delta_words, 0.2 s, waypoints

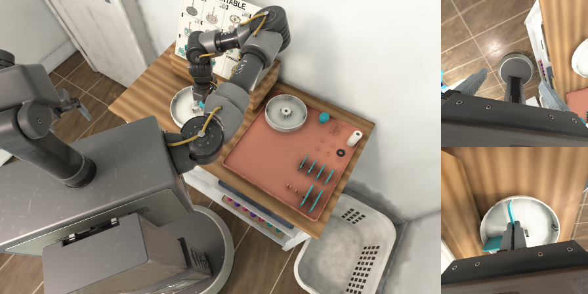R -106 887 657, 0 100 0, -45 0 -89, 3. L -531 691 455, 0 100 0, 94 0 35, 110. Base. Camera 1003, -5 89 45, 100 6 0

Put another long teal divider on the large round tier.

R down 22 tipaway 0 close 3 L right 0 B501500500
